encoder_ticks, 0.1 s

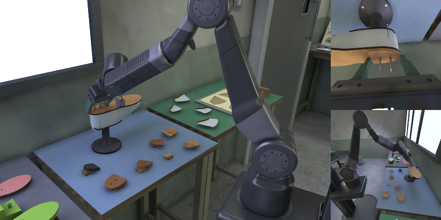R joints -12 36 87 -36 28 54, 695 22 187, 58 -15 -80, 25 97 -1, 69. Torso joints 414. Base. Camera -25 774 647, 45 -79 -42, -86 -50 2
1908,2453,3042,1643,2368,2661,69,414,0,0,2048

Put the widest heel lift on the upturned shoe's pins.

1909,2455,3041,1644,2367,2660,82,414,0,0,2048
